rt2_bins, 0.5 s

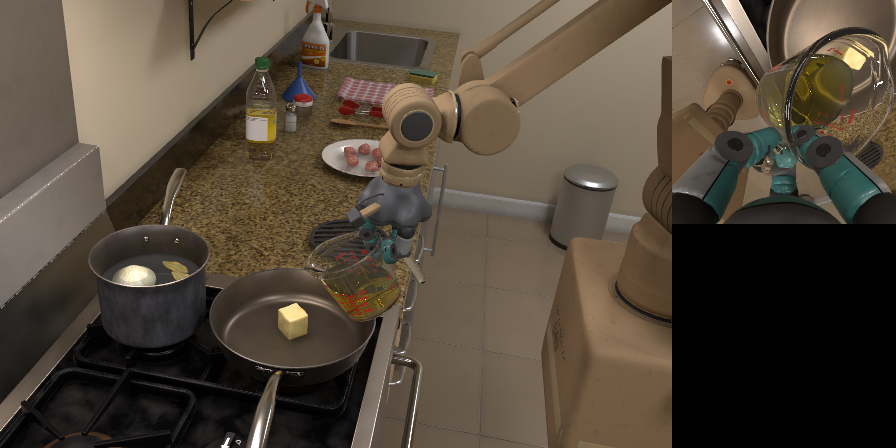R 484 146 1173, 6 -2 -100, 54 -84 5, 7, tips 0 -14 118, 12 7 121, -12 7 121. Camera 410 1077 1728, 14 -86 -49, -98 -20 6

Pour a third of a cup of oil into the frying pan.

0 125 132 128 129 130 128 254 128 128 128 128 129 129 128 128 129
